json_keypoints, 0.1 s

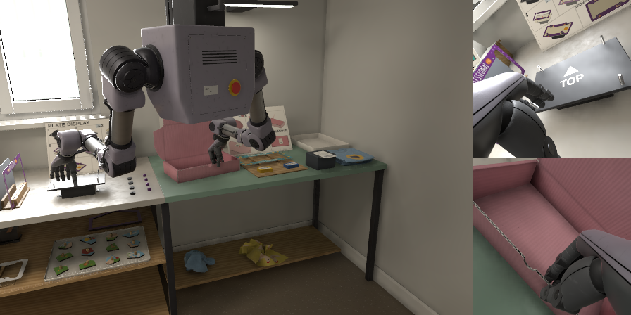R 482 -440 57, -21 3 -98, 98 3 -21, 2, tips 16 37 124, 21 56 126, 5 52 124, -11 48 121, -29 49 110. L 631 228 108, 0 0 -100, -100 0 0, 96, tips 15 12 123, 26 -105 124, 5 -106 125, -16 -106 122, -40 -102 103. Base. Camera -862 659 610, 71 -65 -29, -68 -73 -2
{"right": {"points": [506.5, -442.6, 174.7, 471.1, -439.9, 59.5, 492.4, -439.2, 55.1], "thumb": [15.9, 37.2, 124.4], "index": [21.2, 55.6, 126.2], "middle": [5.0, 52.4, 123.9], "ring": [-10.9, 48.4, 120.8], "little": [-28.6, 49.4, 109.7]}, "left": {"points": [631.0, 228.3, 227.5, 572.9, 228.4, 107.5, 688.9, 228.3, 107.5], "thumb": [15.0, 12.0, 123.1], "index": [25.9, -105.4, 124.4], "middle": [5.0, -106.2, 125.3], "ring": [-16.1, -106.3, 121.7], "little": [-39.7, -102.0, 103.2]}, "base": [0.0, 0.0, 0.000]}

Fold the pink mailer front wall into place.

{"right": {"points": [506.6, -442.6, 174.8, 470.6, -439.9, 59.8, 493.1, -439.2, 55.0], "thumb": [15.9, 36.3, 123.9], "index": [21.1, 57.3, 126.2], "middle": [5.0, 55.4, 124.4], "ring": [-10.9, 51.4, 120.8], "little": [-29.1, 52.5, 109.7]}, "left": {"points": [631.0, 228.3, 227.6, 573.0, 228.3, 107.6, 689.0, 228.3, 107.6]}, "base": [0.0, -0.2, 0.000]}
